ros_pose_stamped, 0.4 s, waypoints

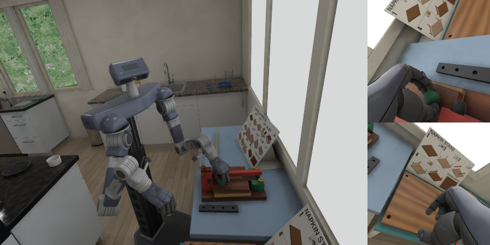R 414 -360 242, 0 0 -100, 99 17 0, 18, tips 15 24 125, 16 69 125, 7 44 74, -10 40 66, -22 39 59. L 499 11 95, 2 1 -100, -93 36 -2, 21, tips 16 -29 124, 24 -65 125, 6 -65 125, -10 -43 56, -22 -42 51. Base. Camera 820 -789 887, -48 76 -43, 87 47 -13
right_pose: {position: {x: 0.4140, y: -0.3597, z: 0.2421}, orientation: {x: 0.643, y: 0.766, z: -0.001, w: 0.001}}
right_gripper: {position: 0.0178}
right_thumb: {thumb_x: 0.0150, thumb_y: 0.0236, thumb_z: 0.1248}
right_index: {index_x: 0.0156, index_y: 0.0691, index_z: 0.1254}
right_middle: {middle_x: 0.0066, middle_y: 0.0438, middle_z: 0.0738}
right_ring: {ring_x: -0.0099, ring_y: 0.0400, ring_z: 0.0657}
right_little: {little_x: -0.0216, little_y: 0.0391, little_z: 0.0590}
left_pose: {position: {x: 0.4991, y: 0.0115, z: 0.0952}, orientation: {x: -0.568, y: 0.823, z: 0.000, w: 0.013}}
left_gripper: {position: 0.0206}
left_thumb: {thumb_x: 0.0160, thumb_y: -0.0291, thumb_z: 0.1238}
left_index: {index_x: 0.0236, index_y: -0.0649, index_z: 0.1250}
left_middle: {middle_x: 0.0062, middle_y: -0.0646, middle_z: 0.1249}
left_ring: {ring_x: -0.0101, ring_y: -0.0428, ring_z: 0.0558}
left_little: {little_x: -0.0220, little_y: -0.0420, little_z: 0.0510}
base: {forward: 0.0000, left: 0.0000, turn_left: 0.000}

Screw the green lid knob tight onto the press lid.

right_pose: {position: {x: 0.4140, y: -0.3594, z: 0.2421}, orientation: {x: 0.643, y: 0.766, z: -0.001, w: 0.001}}
right_gripper: {position: 0.0177}
right_thumb: {thumb_x: 0.0152, thumb_y: 0.0228, thumb_z: 0.1248}
right_index: {index_x: 0.0155, index_y: 0.0690, index_z: 0.1254}
right_middle: {middle_x: 0.0065, middle_y: 0.0439, middle_z: 0.0739}
right_ring: {ring_x: -0.0099, ring_y: 0.0399, ring_z: 0.0657}
right_little: {little_x: -0.0214, little_y: 0.0391, little_z: 0.0590}
left_pose: {position: {x: 0.4996, y: 0.0124, z: 0.0934}, orientation: {x: -0.159, y: 0.987, z: -0.005, w: 0.012}}
left_gripper: {position: 0.0059}
left_thumb: {thumb_x: 0.0153, thumb_y: -0.0393, thumb_z: 0.1218}
left_index: {index_x: 0.0229, index_y: -0.0600, index_z: 0.1243}
left_middle: {middle_x: 0.0060, middle_y: -0.0603, middle_z: 0.1232}
left_ring: {ring_x: -0.0104, ring_y: -0.0422, ring_z: 0.0559}
left_little: {little_x: -0.0215, little_y: -0.0416, little_z: 0.0510}
base: {forward: 0.0000, left: -0.0001, turn_left: 0.000}
